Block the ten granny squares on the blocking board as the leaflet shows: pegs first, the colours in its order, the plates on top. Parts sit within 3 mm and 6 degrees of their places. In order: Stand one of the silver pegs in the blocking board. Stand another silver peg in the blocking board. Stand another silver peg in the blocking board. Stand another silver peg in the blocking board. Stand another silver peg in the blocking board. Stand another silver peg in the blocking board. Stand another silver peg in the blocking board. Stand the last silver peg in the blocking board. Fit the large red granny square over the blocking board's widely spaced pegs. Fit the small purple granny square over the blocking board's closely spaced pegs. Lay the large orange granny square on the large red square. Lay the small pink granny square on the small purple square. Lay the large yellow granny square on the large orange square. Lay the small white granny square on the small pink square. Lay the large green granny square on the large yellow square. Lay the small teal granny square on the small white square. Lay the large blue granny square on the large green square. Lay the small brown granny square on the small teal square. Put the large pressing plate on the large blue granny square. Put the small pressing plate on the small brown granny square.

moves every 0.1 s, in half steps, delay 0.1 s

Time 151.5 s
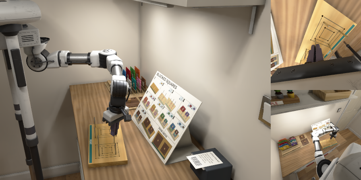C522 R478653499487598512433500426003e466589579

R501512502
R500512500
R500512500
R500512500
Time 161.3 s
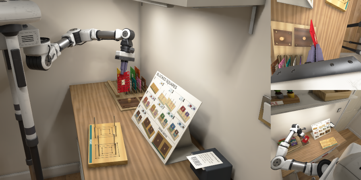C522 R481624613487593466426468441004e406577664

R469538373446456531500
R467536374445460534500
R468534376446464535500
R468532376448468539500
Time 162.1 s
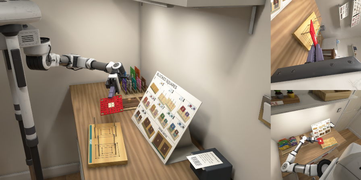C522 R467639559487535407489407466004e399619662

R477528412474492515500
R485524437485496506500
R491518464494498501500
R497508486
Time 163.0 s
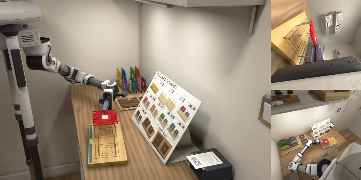C522 R462645538490514401502401486004e399635654

R498504497
R500508500
R501510502
R498512501
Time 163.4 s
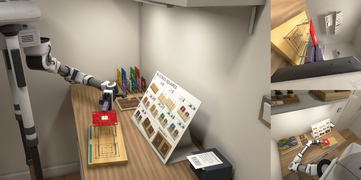C522 R462646538490513401501401486004e399636654

R498512501
R500512500
R500512500
R499512498
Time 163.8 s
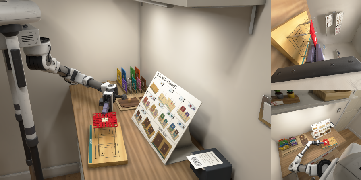C522 R462649538490514401501401486004e398637653

R500512500
R502512499
R502512499
R500512500
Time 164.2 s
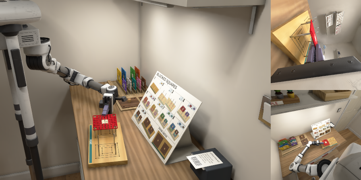C522 R462651538490513401501401486004e398638653

R500510500
R500510500502500499500
R500512500
R500512500503500501500
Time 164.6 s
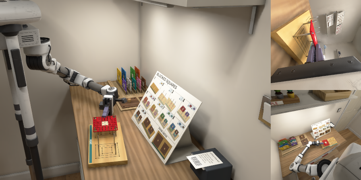C522 R462654538490514402501401486004e398639652

R500512500
R500512500
R500512500503500501500
R502512499
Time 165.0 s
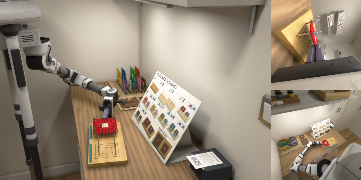C522 R462656538490515402501401485004e398639652

R502512499
R499512498
R499512498502500499500
R500512500503500501500
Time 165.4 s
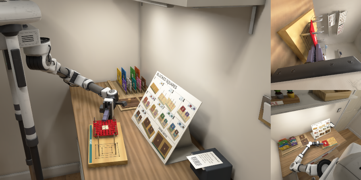C522 R462659538490516402502401483004e398640652

R500512500503500501500
hold
hold
hold
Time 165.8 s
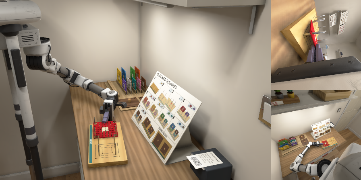C522 R462661538490518402502402482004e398640652

R500500500500500500512
hold
hold
hold
R500500500511500499500
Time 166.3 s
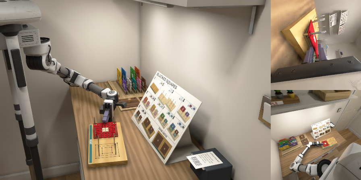C522 R462661538490518402502402482016e398640652

R500502500529500497500
R499502498541500495500
R500502500545500495500
R499502503544500496500
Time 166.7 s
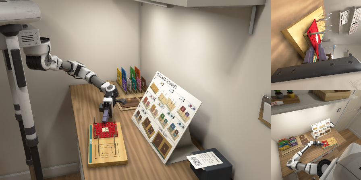C522 R462661538491539409499408461016e406627656

R500500504542500497500
R501494509535500496500
R500486516526500497500
R501472522517500497500
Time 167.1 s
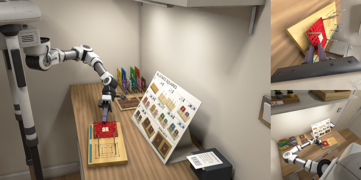C522 R462661539492564423497423436016e420601658

R502456527509500499500e485460511
R501460522504500500500
R499480510
hold
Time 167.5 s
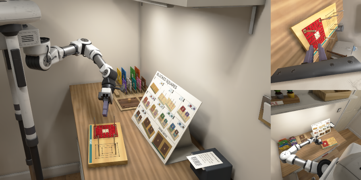C522 R462653544493569428496427431016e419591659

hold
hold
R503506526503506485540
R508510555507516468540
R512512585513526451540
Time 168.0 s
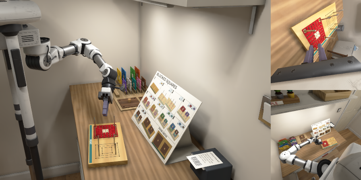C522 R462654546494570428492428431016e417590660

R517514606519534436540
R519514618525540431540
R520510620530542432540
R519508618536546433540
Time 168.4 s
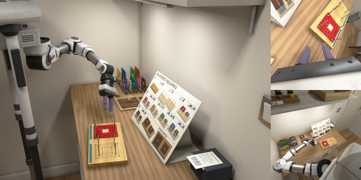C522 R466656567511578438448451430047e399589667

R518506616539546436540
R518502616544546440528
R517498615546548444500
R517496610551548448500
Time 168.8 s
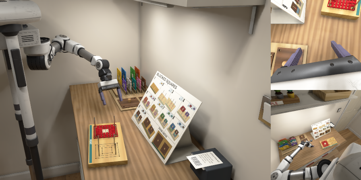C522 R470657593531583454415503448104e380586670

R518494607556548452500
R516492604558548456500
R514490600561548458500
R513488599564546463500
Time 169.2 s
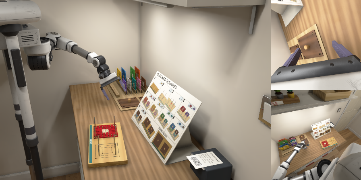C522 R473656616549583473413549492104e367581669

R511486595567544468500e469462490
R509484592571542471500
R508480586573542474500
R505478580574540481500
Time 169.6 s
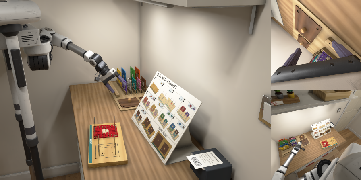C522 R475653637564577495434558548104e359574667

R504480576577536486500
R503480565572532489500
R500480553565526493500
R501486538551518496500e484524500
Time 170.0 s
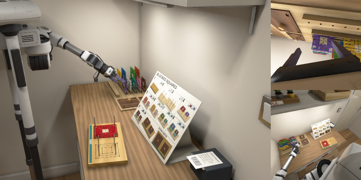C522 R476649653574566515459526588104e354573666

R504492523536512498500e488536502
R502498512518506499500e494526501
R500500504506502499500
hold
